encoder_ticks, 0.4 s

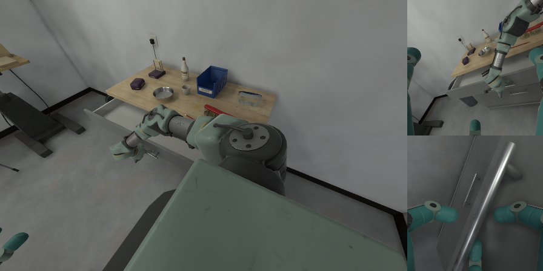R joints 68 21 -114 56 -148 78 -49, 605 -320 24, 23 -49 -84, -13 -87 47, 49, tips 0 -32 133, 28 16 133, -28 16 133. L joints 23 28 2 136 -112 81 -133, 411 90 471, 33 -94 -7, -94 -33 -6, 142, tips 0 82 147, 71 -41 147, -71 -41 147. Torso joints 443. Camera 62 -68 746, 30 -57 -76, -88 -47 0
2820,2289,751,2689,365,2934,1485,49,0,-32,133,28,16,133,-28,16,133,2312,2369,2070,3596,771,2969,535,142,0,82,147,71,-41,147,-71,-41,147,443

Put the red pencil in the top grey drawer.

2854,2304,736,2767,355,2981,1507,48,0,-32,133,28,16,133,-27,16,133,2312,2369,2070,3596,771,2969,535,142,0,82,147,71,-41,147,-71,-41,147,443
